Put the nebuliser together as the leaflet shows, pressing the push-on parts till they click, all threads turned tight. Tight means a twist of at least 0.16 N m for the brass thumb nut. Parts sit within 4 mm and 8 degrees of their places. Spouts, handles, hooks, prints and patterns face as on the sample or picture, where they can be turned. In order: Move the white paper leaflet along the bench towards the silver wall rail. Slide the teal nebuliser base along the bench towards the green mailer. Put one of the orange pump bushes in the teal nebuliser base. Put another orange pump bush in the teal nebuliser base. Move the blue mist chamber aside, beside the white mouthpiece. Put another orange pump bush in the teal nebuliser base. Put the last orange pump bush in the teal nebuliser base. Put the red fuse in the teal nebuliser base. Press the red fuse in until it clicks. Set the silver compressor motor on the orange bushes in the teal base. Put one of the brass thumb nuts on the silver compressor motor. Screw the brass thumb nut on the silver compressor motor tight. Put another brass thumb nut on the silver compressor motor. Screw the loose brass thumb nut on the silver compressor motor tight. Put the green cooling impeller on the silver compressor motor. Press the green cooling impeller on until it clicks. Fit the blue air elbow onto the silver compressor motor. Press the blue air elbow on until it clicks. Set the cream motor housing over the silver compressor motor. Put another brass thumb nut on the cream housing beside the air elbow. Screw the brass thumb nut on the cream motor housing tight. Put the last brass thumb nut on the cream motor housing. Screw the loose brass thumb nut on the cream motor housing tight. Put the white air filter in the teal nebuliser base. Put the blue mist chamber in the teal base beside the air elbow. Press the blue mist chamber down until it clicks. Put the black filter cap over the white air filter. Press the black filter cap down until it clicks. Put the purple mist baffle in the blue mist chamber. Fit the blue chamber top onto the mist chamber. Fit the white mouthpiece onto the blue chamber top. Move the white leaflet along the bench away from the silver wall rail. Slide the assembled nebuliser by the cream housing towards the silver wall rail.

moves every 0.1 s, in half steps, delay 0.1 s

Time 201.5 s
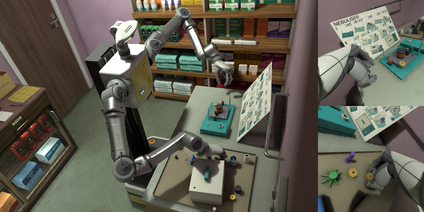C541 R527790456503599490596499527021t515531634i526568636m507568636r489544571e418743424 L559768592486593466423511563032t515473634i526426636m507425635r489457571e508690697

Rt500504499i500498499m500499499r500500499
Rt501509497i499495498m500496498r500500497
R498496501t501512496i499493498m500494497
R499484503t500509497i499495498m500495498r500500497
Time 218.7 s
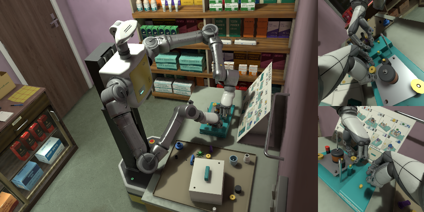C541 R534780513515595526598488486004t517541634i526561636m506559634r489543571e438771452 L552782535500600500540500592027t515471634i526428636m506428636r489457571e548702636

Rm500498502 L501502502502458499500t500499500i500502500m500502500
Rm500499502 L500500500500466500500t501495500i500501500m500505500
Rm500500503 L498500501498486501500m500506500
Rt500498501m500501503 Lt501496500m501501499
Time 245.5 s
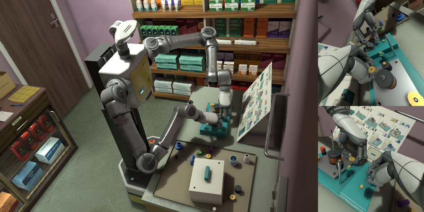C541 R533780513515595526598489485005t517540635i526561636m507561635r489543571e438771452 L550783536500600500512500599018t516465633i525431635m506430635r490456569e545709644

Rm501513507 L502500499500562500500t500494499r500500497
L501500497500586500500t500494499r500500497
Rt500498501 L500500496500598500500t500493498i499504499m500505498r500499497
Rm500514507 L499500496500606500500t500491497m500506498r500499497
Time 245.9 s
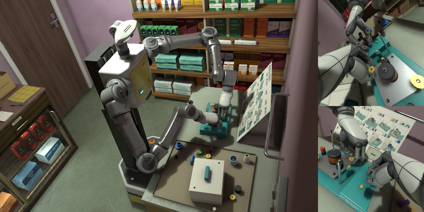C541 R533780513515595526598489485006t517539634i526561636m507561635r489543571e438771452 L550783536501600500547500589018t516465633i526431635m506430635r490457565e547708638

L499498496501606502500t500490497i499504499
Rt500498501 L499498496501608502500t500490497r500499498e505514387
L498500494502608499500t500490497
L496500495502588499500t500494498i500502499m500503499
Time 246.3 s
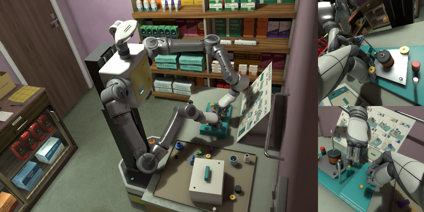C541 R533780513515596526598489485006t517539634i526561636m507561635r489543571e438771452 L550783536500600499594500534017t516465633i525432635m507431635r490455562e548713620

Rt500498500 L497498497503546501500t500499500i500499500m500499500r500501501
L497500499503494501500t500499500
L498500501502442499500t500499500i500498500m500498500e505492547
Rm500514507 L499500503502410499500t500500499
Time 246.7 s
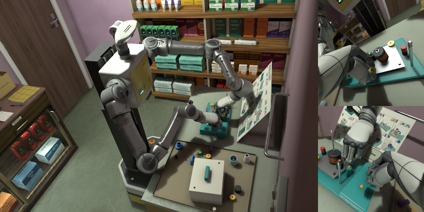C541 R533780513515595526598489486006t517539634i526561636m507561635r489543571e438771452 L550783535500600500600500500020t516467634i525432635m507431635r490456562e548713610

Rt500499501 L501500504500396500500i500498500m500498500
L501502504499394503500i500499500m500499500e494488605
L501500502498392501500
Rt500499500m500514507 L501500502500396500500t500499500
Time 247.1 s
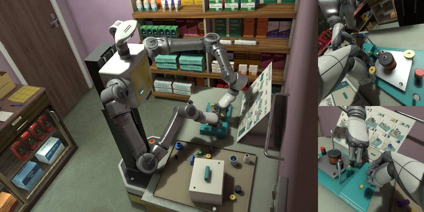C541 R533780513515595526598489485006t517540634i526561636m507561635r489543571e438771452 L550783536501600501578499563023t516468633i525430635m507429635r490456562e548711628

L498500501498404501500t500501500r500500501
L496502501498416501500t500502501i500498501r500501509e485518557
L496500500496448501500t500499501m500504501
hold
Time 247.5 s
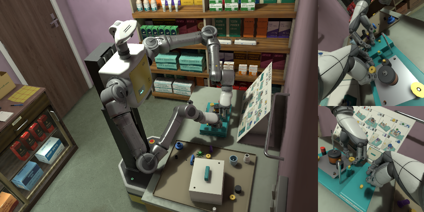C541 R533780513515595526598489485006t517540634i526561636m507561635r489543571e438771452 L550783536500600501528499596023t516468633i525429635m507429635r490456563e546707642

Lt501496500m500504500
L499502498499508498500i500503499m500501498
L502502499501538497500t500494498i500505499m500502498r500499497e507490478
L502502499502570499500t500493498i500505499m500503498r500500497
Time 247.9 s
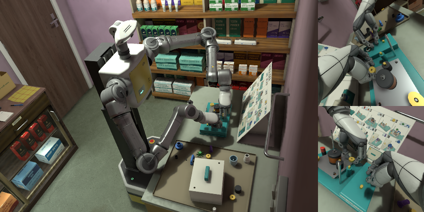C541 R533780513515595526598489485006t517540634i526561636m507561635r489543571e438771452 L550783536500600500514500599021t516467634i525428635m507431635r490457571e545710644

L501500497500590500500t500493498m500504499r500500497
L499498496499600503500t500493498i499504499m500505498r500500497
Rm500515507 L499498496501606502500t500491497m500505498r500500497
L499498496501608502500t500491497r500500497e508516395
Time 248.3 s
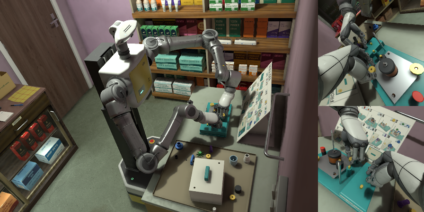C541 R533780513515595526598489485006t517540634i526561636m507561635r489543571e438771452 L550784536501600500565500576018t516465634i526431635m507431635r490457567e547710634

L498498494500608500500t500490497i500504499m500506499r500499497
Rt500500501 L498498494500606500500t500491498m500505499
L497498497502576499500t500496499i500501500m500502500r500500499
Lt500499500i500499500m500499500r500501502
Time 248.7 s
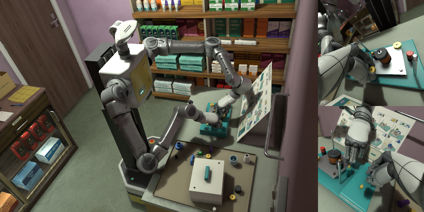C541 R533780513515596526598489485006t517540634i526561636m507561635r489543571e438771452 L550784536500600498599500511018t516466634i526432635m507432635r490456563e548714614

Rt500499500 Lt500499499
Lt500499499i500498500m500498499
Lt500499499
hold
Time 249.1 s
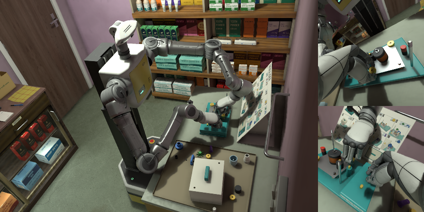C541 R533780513515595526598489485005t517541635i526561636m507562635r489543571e438771452 L550783536500600499600500496021t515469634i526432635m507431635r490457565e548714610

Rm501514507 L499500498500498500500
L500500500501470502500e503494520
L501500502501430502500t500497500
Rt500498500 L501500504500404500500
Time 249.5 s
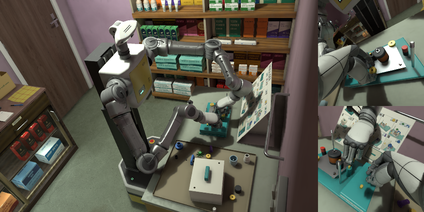C541 R533780513515595526598489485005t517540634i526561636m507562635r489543571e438771452 L550783535500600499600500498023t515469633i525430635m507430634r490457565e548713611

L500500504500394500500e499490601
Rm500514507 L499500503500392500500
L499500503500392500500t500497499
L499500503498398501500
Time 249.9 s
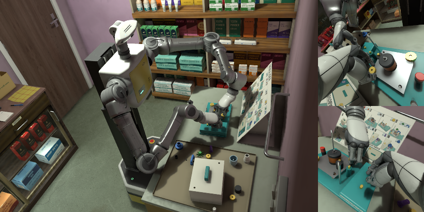C541 R533780513515595526598489485005t517540634i526561636m507561635r489543571e438771452 L550783535501600501580499560022t515468634i525430635m507430634r490457565e548710630

L499500503496406501500t500498499
L498500501496426501500t500502501i500500501m500498501r500500506e485526551
L497500499496458500500t499501501i500499501m500499501
L499500498497486499500t500496500i500502500m500502500r500500503
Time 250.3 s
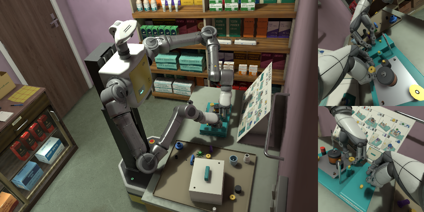C541 R533780513515595526598489485006t517540634i526561636m507561635r489543571e438771452 L550783536500600501524499597020t516466633i526430635m507429634r490457566e546708643

Rt500499501m500515507 Lt501489497i499505498m500506498r500500497
L502502499500516500500t501488497i499506498m500506498r500500497
L502502499502548499500t501488497i499505499m500505499r500500497
L502500499502578499500t501489497r500500497
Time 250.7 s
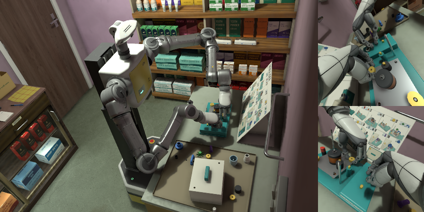C541 R533780513515595526598489485005t517540634i526561636m507561635r489543571e438771452 L549783536500600500513500599018t516466634i525431635m507430634r490457568e545710644

L501500497500596500500t500490498i499506499
L500500496498604501500t500490497r500500497
L499500496499606503500t500490497r500499497
Rt500498500 L499500496501606502500t500490496
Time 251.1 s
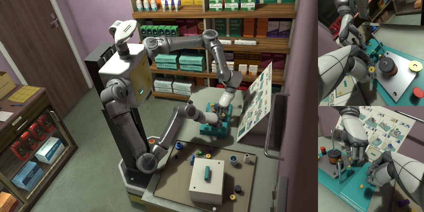C541 R533780513515596526598489485005t517541634i526561636m507562635r489543571e438771452 L550783536501600500570500572018t516465634i525431635m507431635r490457565e548710632

Rt500497500m500514507 L499500496502608499500t500489496i500504498r500499498e502508386
L496500495502600499500t500491498i500503499m500503499
L497500497503564501500t500497500i500501500m500501500r500500501
L497500497503518501500t500500501i500499500m500499500
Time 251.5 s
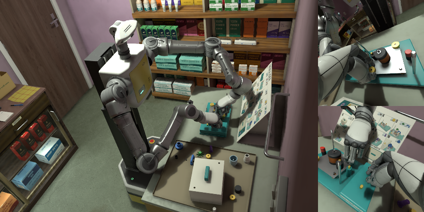C541 R533780513515596526598489485006t517540634i526561636m507561635r489543571e438771452 L550783536500600499599500515018t516466634i525432635m507432635r490456562e548713613

L497500499502462499500m500498500
L498500501502420499500t500500499i500498500m500498500e504496573
Rt500499501 L500500504502398499500m500498500
Rm500515507 L500500504501394502500t500500499i499497500m500497500e497486601
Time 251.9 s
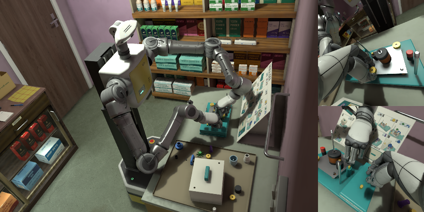C541 R533780513515595526598489485006t517540634i526561636m507561635r489543571e438771452 L550783535501600500597499523022t515469635i526431635m507430635r490456563e548713617

L501500502498392501500m500499500
L501502502498394501500i500499500
L501502502498400501500t500501500r500501503
L498502501498408501500i501498500m500499500r500501508e485506563
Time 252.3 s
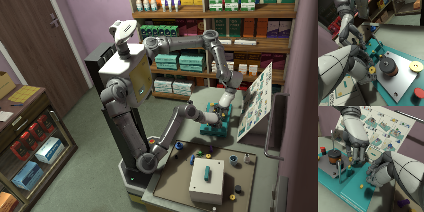C541 R533780513515595526598489485005t517541634i526561636m507562635r489543571e438771452 L550783536501600501556499583024t515469634i525429635m507428635r490456563e547709635

Rm500514507 L496498500498434501500t500497500i500501500m500503500
L496498500496468501500i500503500m500504500
Rt499497501 L501500497497492499500
Lt500498500i500503500m500499500
